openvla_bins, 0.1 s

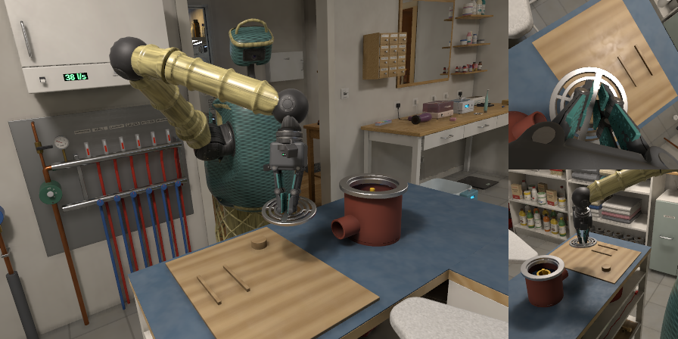R 79 84 782, -3 100 0, -95 -3 32, 12. Camera 465, -8 -96 -28

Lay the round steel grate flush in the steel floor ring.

140 122 132 127 115 123 1
